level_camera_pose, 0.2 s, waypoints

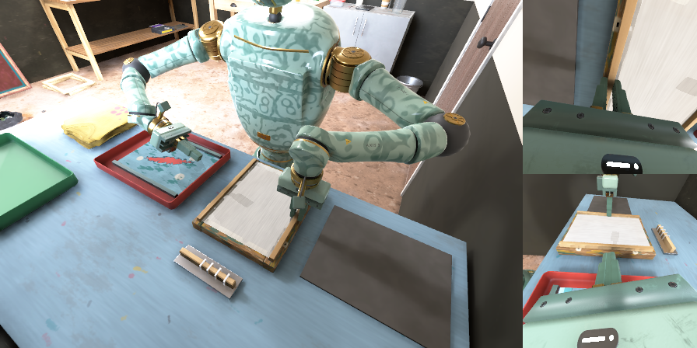R -170 448 547, 81 34 -48, -40 -28 -87, 0. L 108 503 390, -1 100 -2, -86 0 50, 11. Base. Camera 1349, 2 68 73, 100 -3 0
R458612387581534452460472413000 L527626347499600498414500550011 B500500500

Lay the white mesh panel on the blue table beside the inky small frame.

L527626347499600500414500550000
